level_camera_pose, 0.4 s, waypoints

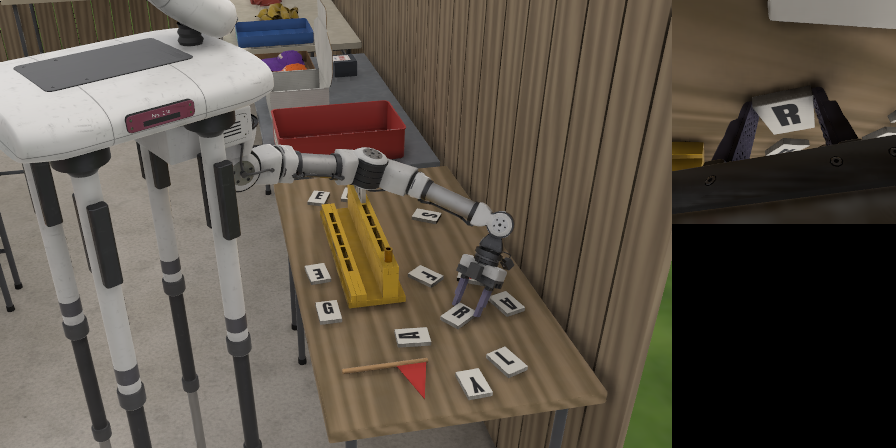R 311 1102 1457, -36 86 -35, 70 0 -71, 55. Base. Camera 1120, -1 51 86, 100 2 0
R578776614464586465570500429055 B500500500

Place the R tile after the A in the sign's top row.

R578759614464586465570500429045
